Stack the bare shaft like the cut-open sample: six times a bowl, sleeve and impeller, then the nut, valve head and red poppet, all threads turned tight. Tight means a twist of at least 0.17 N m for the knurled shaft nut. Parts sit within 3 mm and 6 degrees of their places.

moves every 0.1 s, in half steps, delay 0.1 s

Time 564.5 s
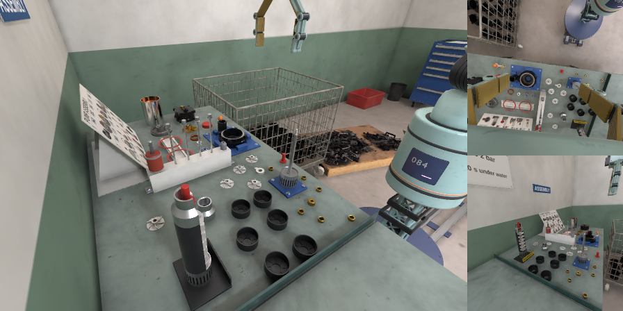C532 R537527460500600500552500414176e646397450

hold
B501500505
B505500518
B510500536
B515500552
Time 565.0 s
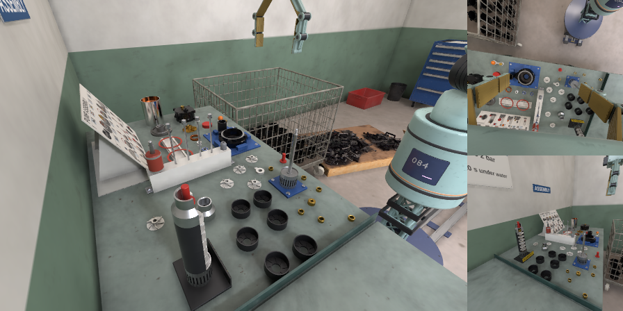C532 R536526453500600499555500416176e645397449

B518499562
B519498566
B518497566
B516497559
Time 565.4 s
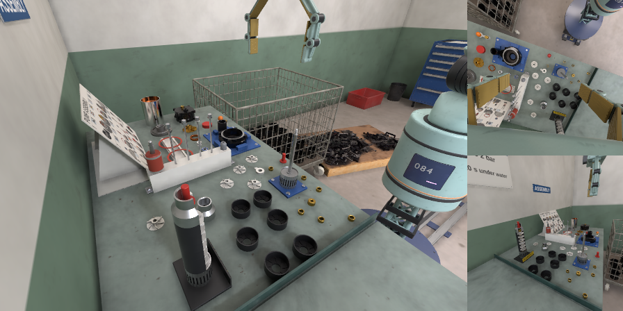C532 R531527415500600501569500428176e640397432

B513497548
B508498533
B503499515
hold
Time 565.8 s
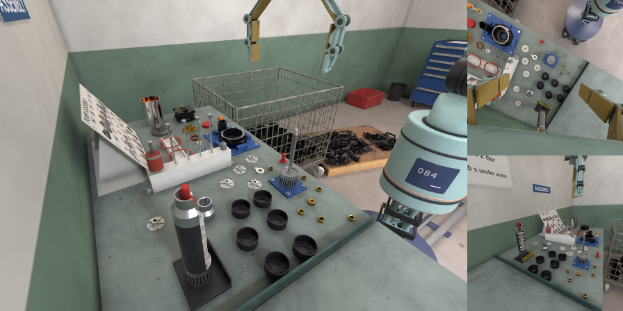C532 R532527391500600501577501437176e638397418

hold
hold
hold
hold
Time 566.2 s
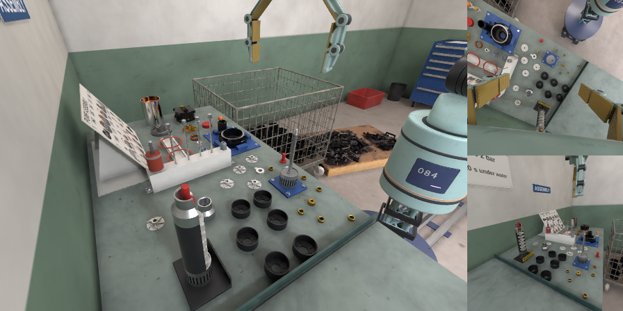C532 R532527390500600500577500437176e638397418

hold
hold
R497518494500500500460
R493540487500502500460
R489562483500514500460
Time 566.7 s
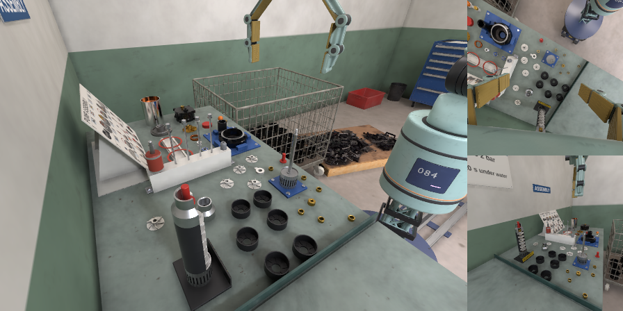C532 R532528390500600500577500437174e637397418

R490574481500526500460
R490580481500532500460
R488580480499534502460
R490578481499534502460
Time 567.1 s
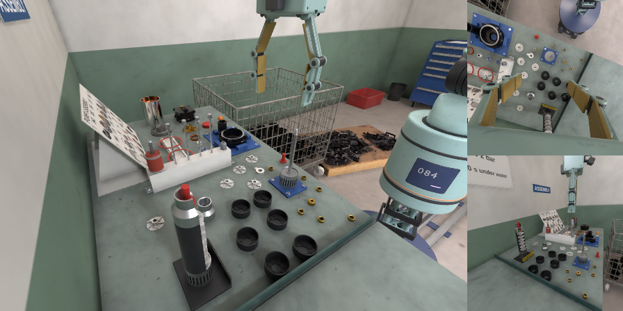C532 R530543386501600501566500425118e629402414

R491578482499534502470
R491578482499536502500
R490578484499536502500
R490578484499534502500
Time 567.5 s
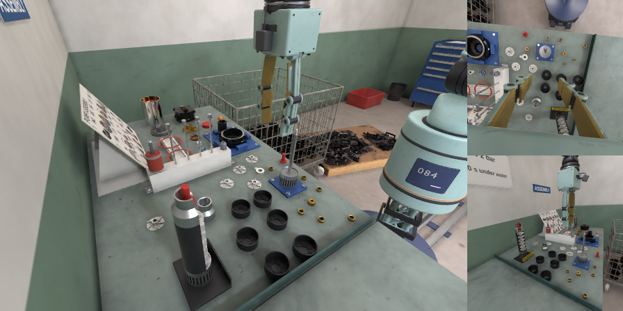C532 R528560382501600501544500410074e620408410

R490580484499534502500
R492578485498534504500
R492580485498534504500
R494580486499534502500
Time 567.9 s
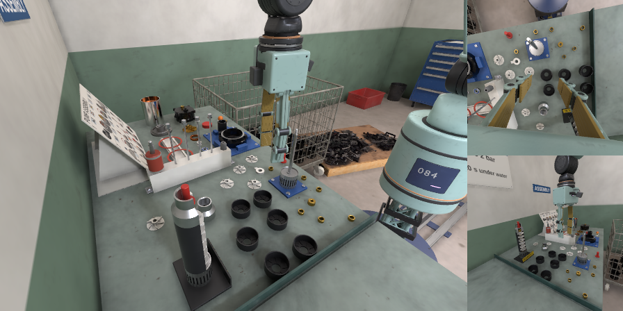C532 R525577379501600500520500402074e610415406

R494580486499534502500
R493578487499534502500
R494574490499532502500
R497560494499520502500
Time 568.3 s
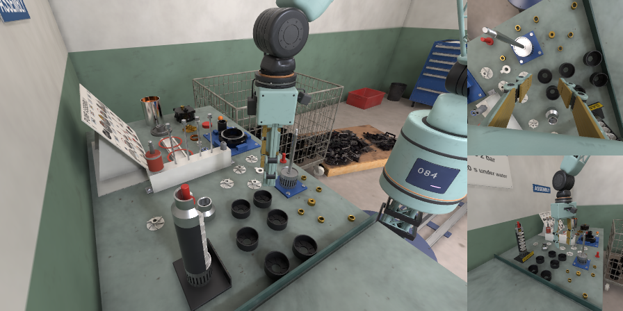C532 R524594376501600500494500400074e600424401

R499544497
R501520498
R500508500499500502500
hold
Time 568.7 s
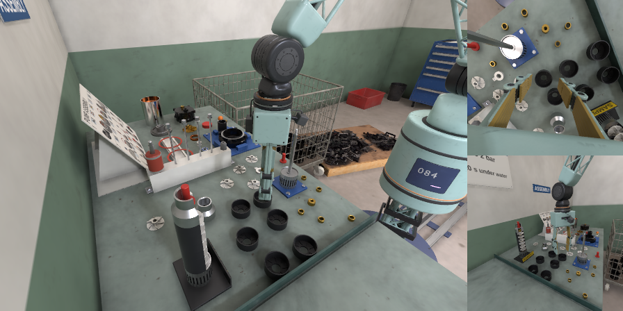C532 R524604375501600500485500401074e595429399

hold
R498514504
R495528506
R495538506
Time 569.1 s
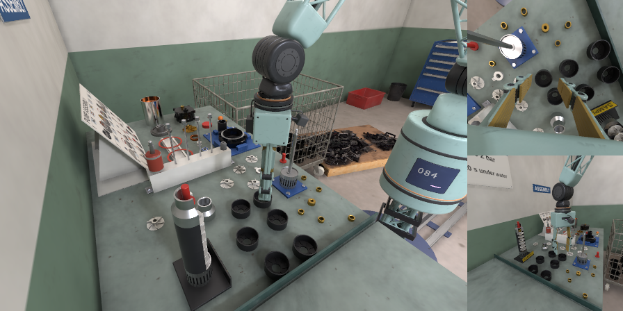C532 R523604375500600500485500401074e595430399

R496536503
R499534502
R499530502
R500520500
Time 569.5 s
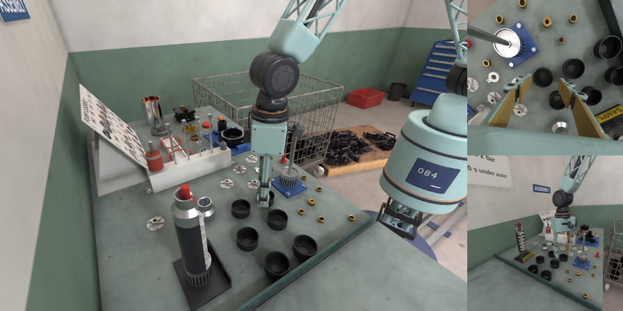C532 R522613376500600500485500401074e590434398

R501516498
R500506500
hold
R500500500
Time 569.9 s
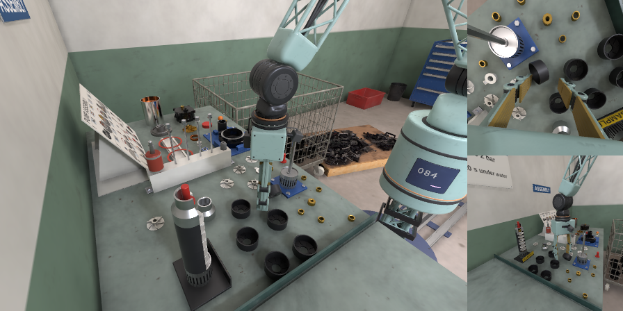C532 R523616376500600500485500401074e589436398

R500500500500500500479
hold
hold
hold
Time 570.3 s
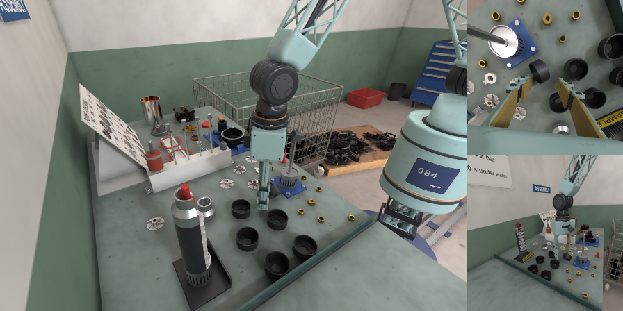C532 R522616376500600500485500401060e589436398

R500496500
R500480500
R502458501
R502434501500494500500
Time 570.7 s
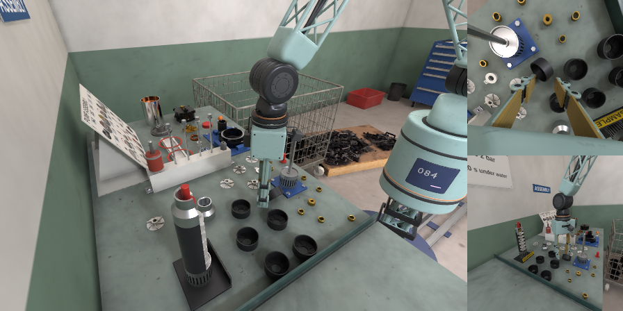C532 R522614376500600500485500401053e590435398

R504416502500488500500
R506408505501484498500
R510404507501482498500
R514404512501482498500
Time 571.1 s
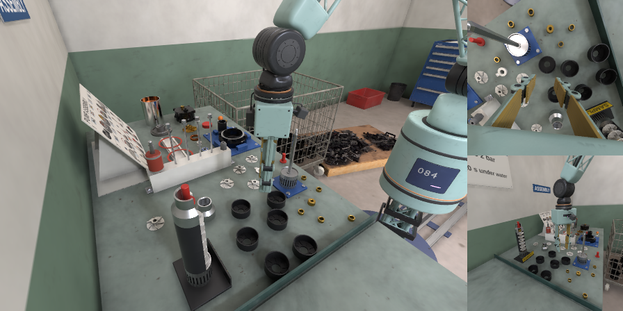C532 R523598377499600500492500400053e599425401

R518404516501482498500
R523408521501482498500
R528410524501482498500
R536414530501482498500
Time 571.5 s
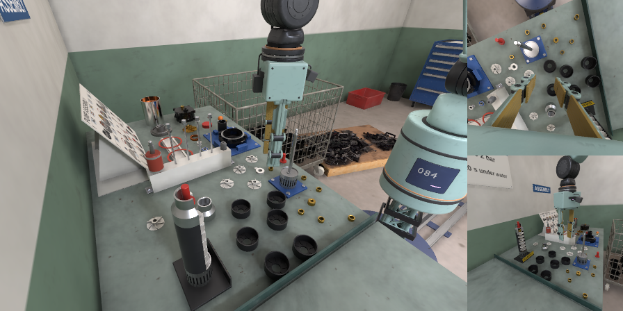C532 R526580379499600500504500400053e612414406

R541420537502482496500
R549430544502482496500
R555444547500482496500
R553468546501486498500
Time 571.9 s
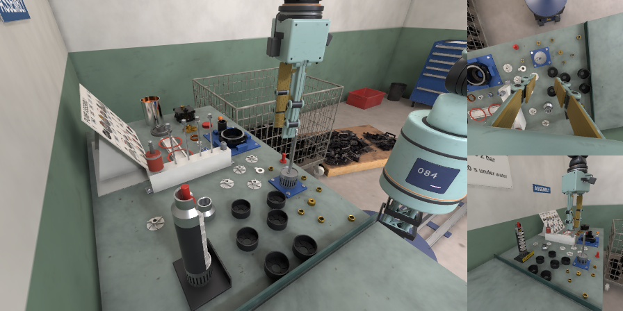C532 R536560387499600500519500402053e627403413

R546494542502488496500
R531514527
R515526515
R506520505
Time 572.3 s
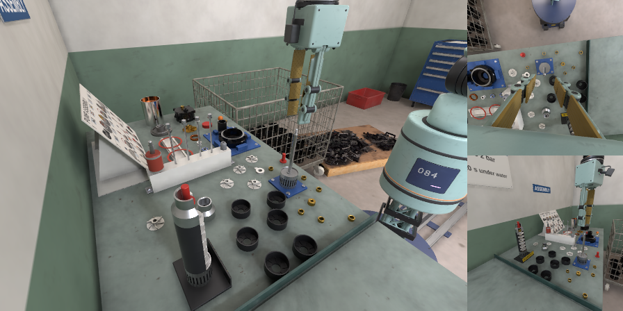C532 R545557395499600499528500404053e635398418

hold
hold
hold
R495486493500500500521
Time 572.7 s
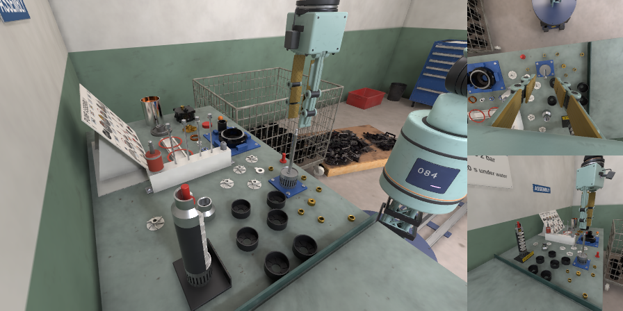C532 R546559396500600500528500404053e634399418

R490472484
R483480468500498500500
R476504456500496500500
R470536446500494500500
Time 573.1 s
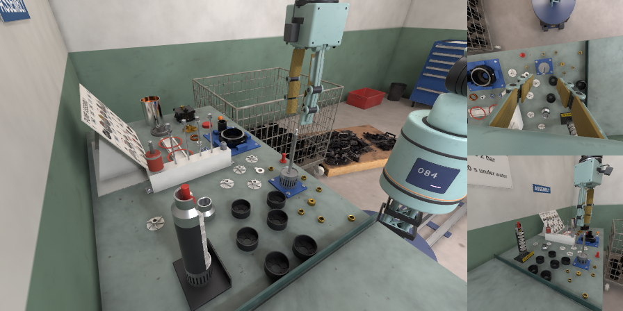C532 R544555393500600500528500404074e634399417

R471560447500492500500
R474580455499492502500
R478590464499492502500
R485594472497490501500
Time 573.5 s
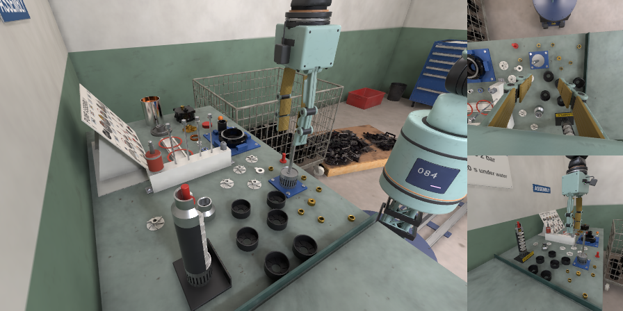C532 R538567382501600501533501406074e623406409

R487598477496490503500
R491598486498492504500
R494598490498492504500
R497594494498492504500
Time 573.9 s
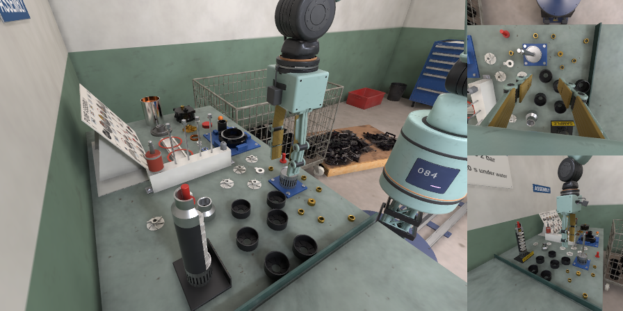C532 R535587377501600501539500408074e610416403

R497582496499492502500
R501562498
R500542500
R502520501
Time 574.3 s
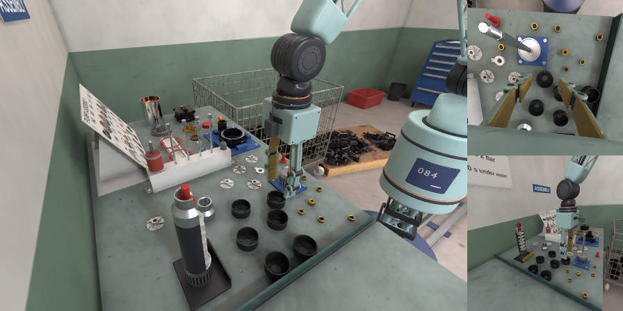C532 R535603376501600501544500410074e600425399

hold
R500500500499500502500
hold
hold
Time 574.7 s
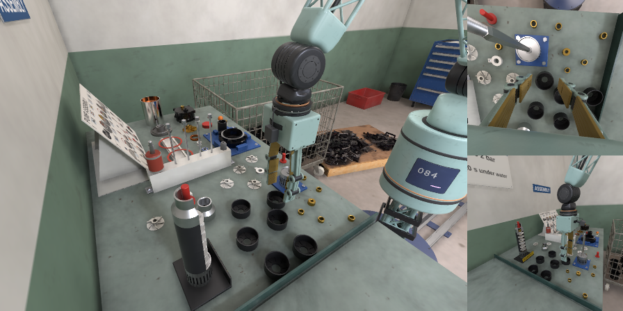C532 R535607376500600500544500410074e599426398

R500514500
R502530501
R500538500
R500534500
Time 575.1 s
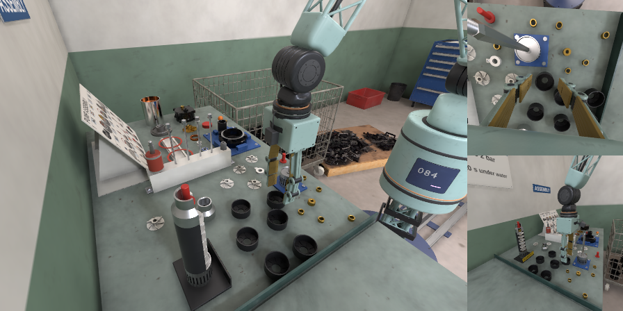C532 R535609376500600500544500410074e597428398

R500524500
R500514500
hold
R500502500
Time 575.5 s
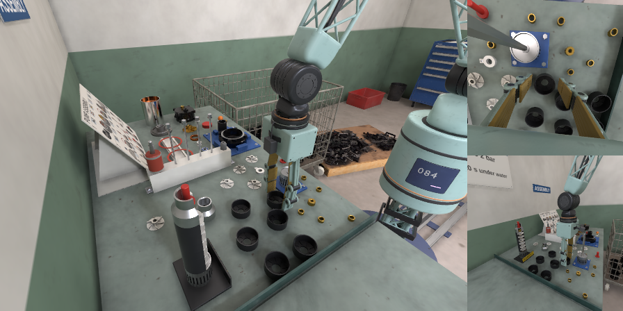C532 R535616376500600500544500410074e594431397

hold
R500500500500500500479
hold
hold
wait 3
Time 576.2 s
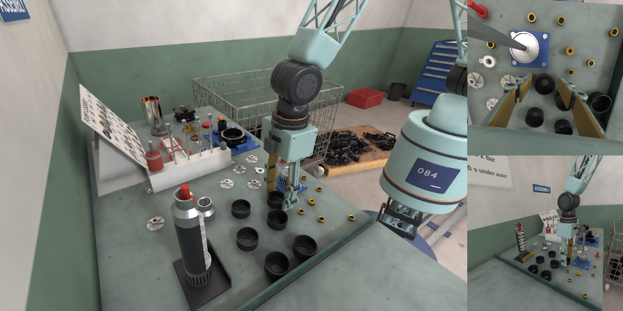C532 R535616376500600500544500410073e594431397

hold
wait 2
R500500500500500500494
R500490500
R500472500
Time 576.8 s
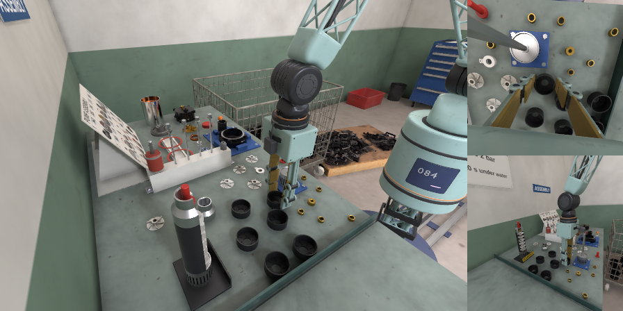C532 R535616376500600500544500410057e594431397

R502446501
R502424501500504500500
R503410504501506498500
R503406504499506497500
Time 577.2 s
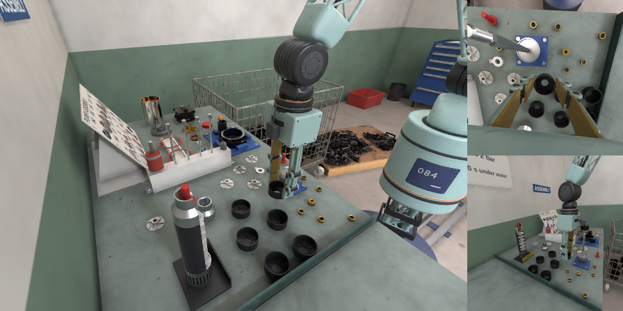C532 R535603376499600500542500409057e600425399

R503404506499506497500
R504402509501508498500
R507402513501508498500
R510406516501508498500
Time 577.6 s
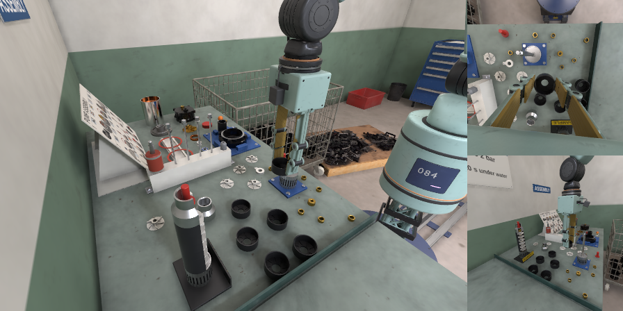C532 R536582378499600500538500407057e613414404

R513408523501508498500
R516408529501508498500
R523418537501506498500
R528436546501506498500
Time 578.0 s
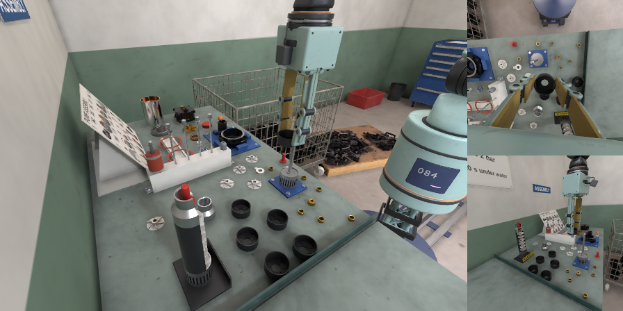C532 R539563383499600500532500405057e626404410

R531462552501506498500
R533490553502506496500
R529512544
R518524530
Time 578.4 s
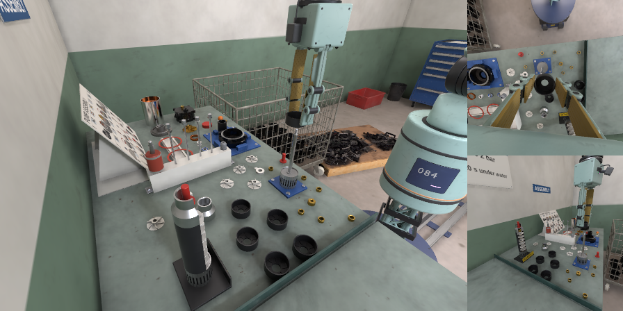C532 R546556393499600499528499404057e636398417

R510520516
R503512506
hold
hold
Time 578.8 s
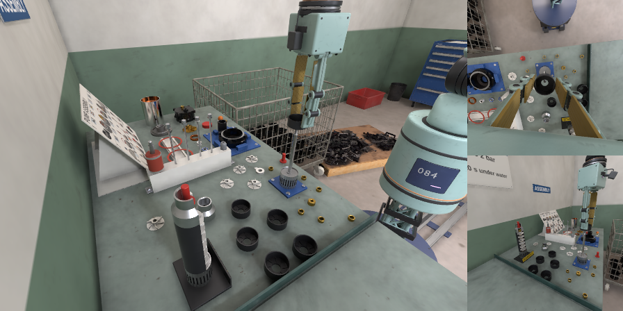C532 R548560397500600500528500404057e635398418

hold
R501514498
R501534498
R500556500
R500568500
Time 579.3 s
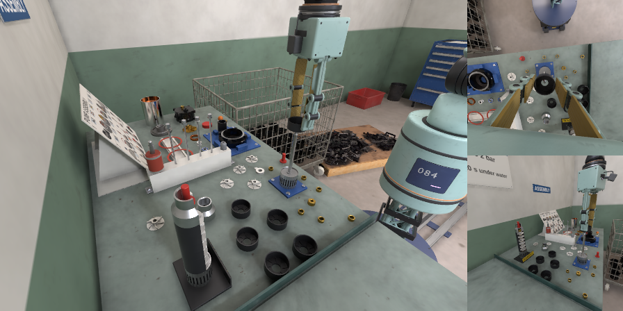C532 R548562396500600500528500404057e633399418

R500576500499502502500
R500582500
R500582500
R500582500
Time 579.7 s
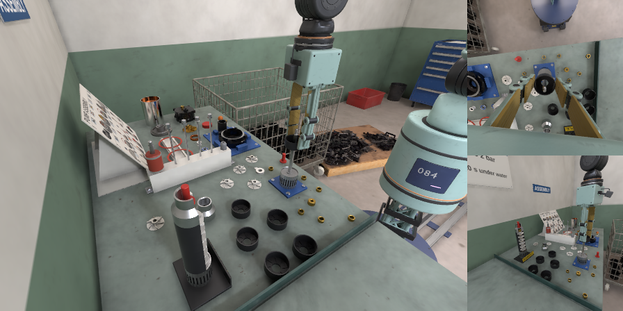C532 R548579396501600500528500404057e623405415

R500578500
R500570500
R500552500
R502536501
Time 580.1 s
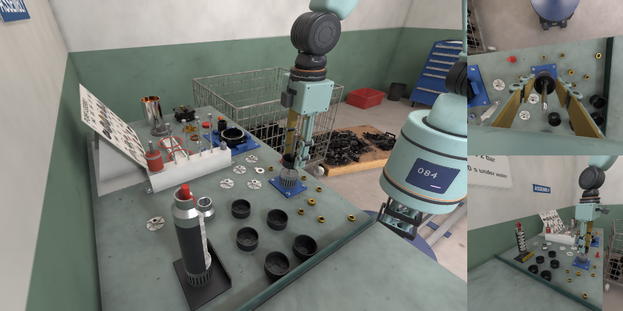C532 R548596396501600500528500404057e611413412

R500522500
R500516500
hold
hold
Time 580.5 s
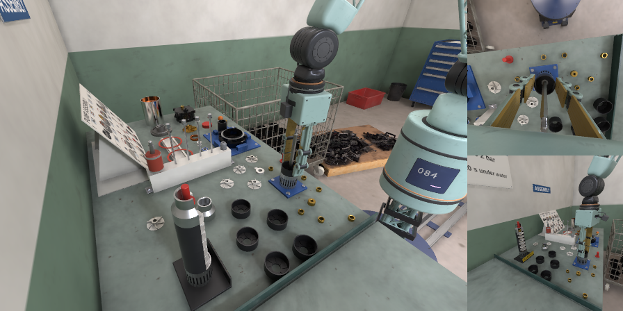C532 R548602396500600500528500404057e607416411

R500502500500500500510
R500502500500500500509
hold
hold
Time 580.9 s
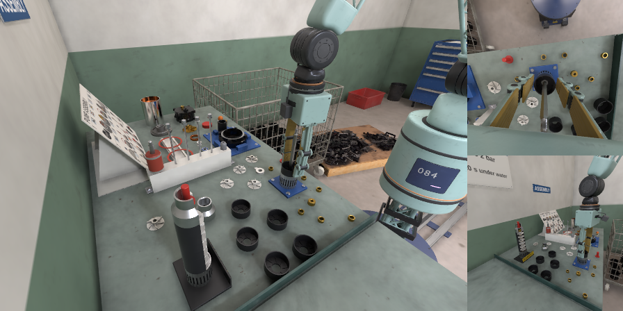C532 R548602396500600500528500404064e607416411

R500496500
R500478500
R500454500500500500464
R500428500
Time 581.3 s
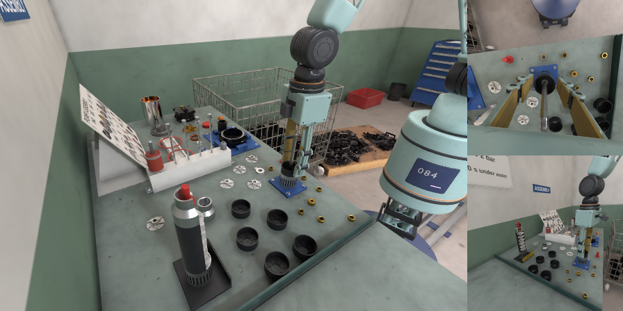C532 R548602396500600500528500404067e608415412

R500412500
R500400500
R500398500
R500400500
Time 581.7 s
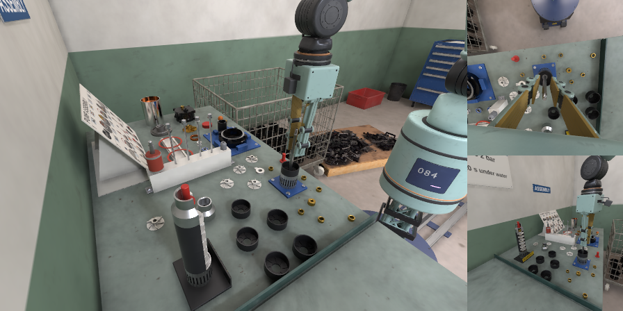C532 R548585396499600500528500404031e621406415

R500406500
R505428503
R512454506
R525488513
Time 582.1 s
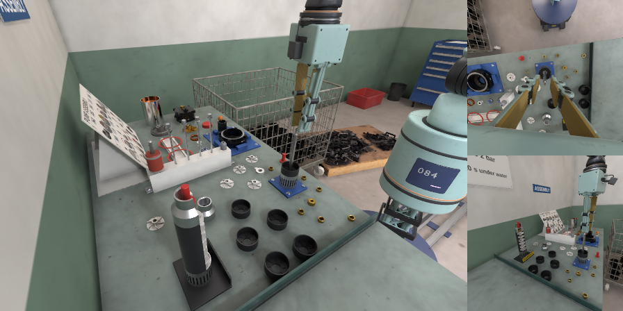C532 R549563397499600500528500404031e634399418

R535520519
R540554523
R542578524
R535592519
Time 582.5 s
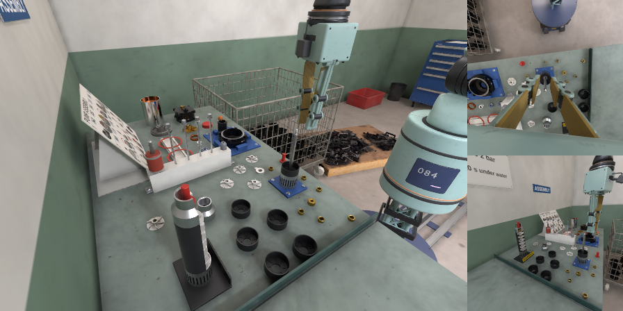C532 R554564400499600500528500404031e636398420

R530596516
R523600512
R518600509
R511596506
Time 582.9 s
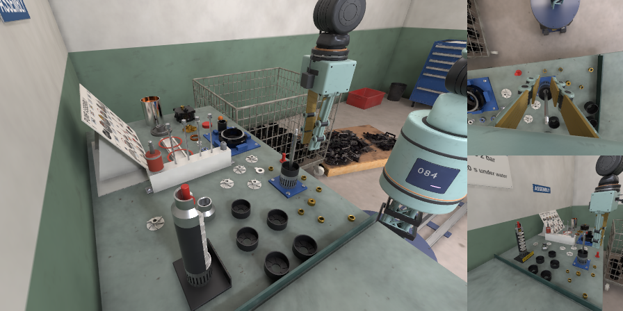C532 R562587404500600500528500404031e625404418

R507586504
R505566503
R502544501
R500520500
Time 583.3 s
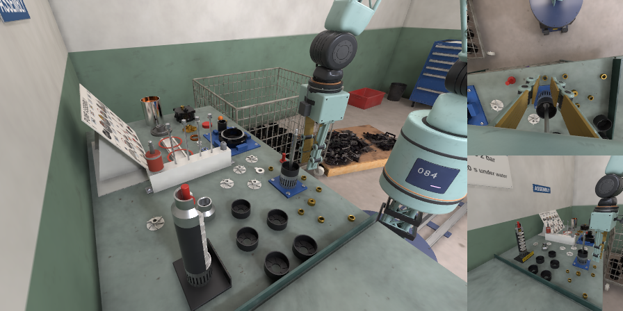C532 R564606405500600500528500404031e611413415

R500506500
hold
hold
R501516498
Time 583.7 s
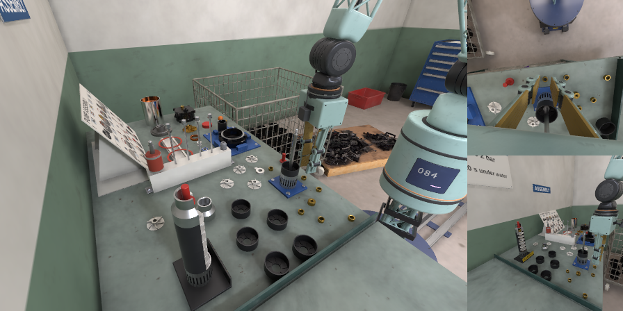C532 R564608405500600500528500404031e609415415

R501532498
R500542500
R500538500
R500528500
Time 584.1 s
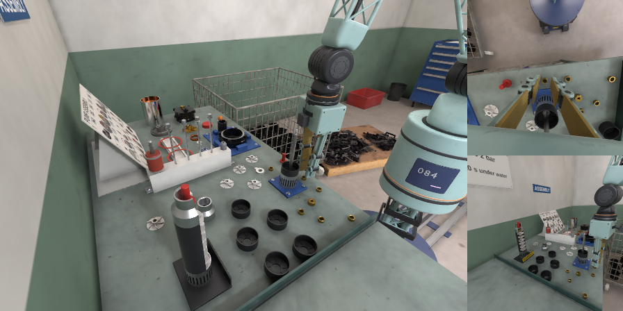C532 R564613405500600500528500404031e604418413

R500518500
R502506501
R500502500
hold
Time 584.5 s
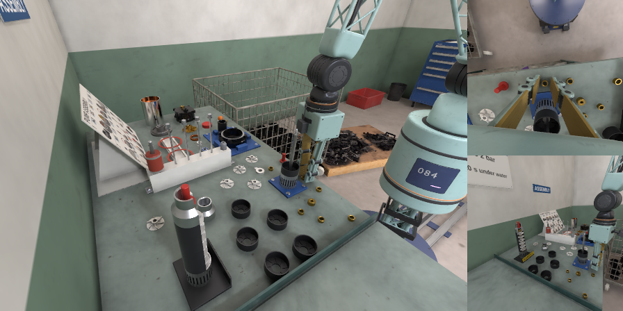C532 R564618405500600500528500404031e600421413

R500500500500500500481
hold
hold
hold
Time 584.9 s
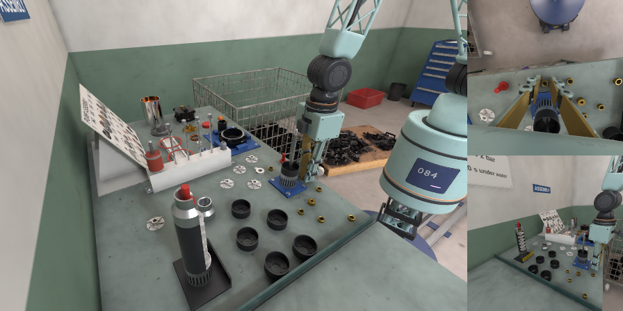C532 R564618405500600500528500404020e600421413

hold
hold
R500496500500500500494
R500476500
R500452500
